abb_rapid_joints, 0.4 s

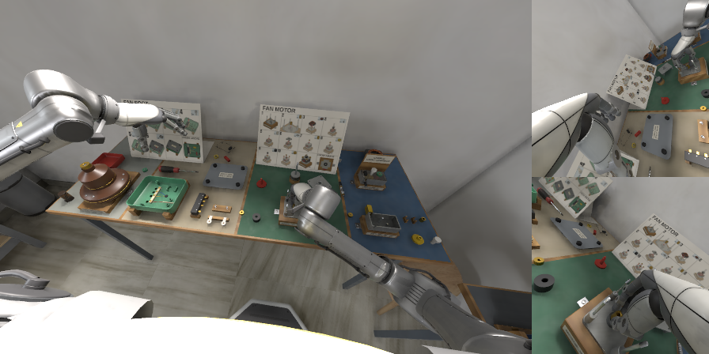R joints 22 26 -52 122 5 -84 48, 527 -55 75, 5 2 -100, 95 31 5, 8, tips 17 39 134, 25 62 135, 7 63 135, -11 46 60. L joints 9 81 4 133 77 -61 1, 541 385 338, 26 8 -96, -71 69 -14, 104, tips 9 10 133, 25 -112 135, 7 -113 135, -11 -113 131. Torso joints 786. Base. Head 7 49. Camera 132 12 682, 65 8 -75, 13 -99 0
T_ROB_R: MoveAbsJ [22.0,25.5,-52.0,121.9,4.5,-83.7,48.0], vmax, fine, tool0;
T_ROB_R: g_MoveTo 7.7;
T_ROB_R: Set_thumb [16.6,38.9,134.1];
T_ROB_R: Set_index [25.2,62.3,135.2];
T_ROB_R: Set_middle [6.5,63.3,134.8];
T_ROB_R: Set_ring [-10.8,46.2,60.2];
T_ROB_L: MoveAbsJ [9.2,80.7,3.6,133.0,77.0,-60.7,0.6], vmax, fine, tool0;
T_ROB_L: g_MoveTo 103.7;
T_ROB_L: Set_thumb [8.8,9.9,133.1];
T_ROB_L: Set_index [24.9,-112.4,134.9];
T_ROB_L: Set_middle [6.5,-112.6,135.3];
T_ROB_L: Set_ring [-11.4,-113.2,131.3];
Set_torso [786.0];
Set_base [0.0,0.0,0.0];
Set_head [7.4,48.7];

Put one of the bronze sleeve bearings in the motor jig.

T_ROB_R: MoveAbsJ [21.8,25.7,-51.9,121.8,4.6,-83.4,47.9], vmax, fine, tool0;
T_ROB_R: g_MoveTo 0.0;
T_ROB_R: Set_thumb [13.7,49.0,131.0];
T_ROB_R: Set_index [24.8,57.3,133.6];
T_ROB_R: Set_middle [6.4,60.0,133.5];
T_ROB_R: Set_ring [-10.8,45.4,60.8];
T_ROB_L: MoveAbsJ [9.3,80.6,3.6,132.9,77.0,-60.7,0.6], vmax, fine, tool0;
T_ROB_L: Set_middle [6.5,-112.5,135.3];
Set_base [0.0,0.1,0.0];
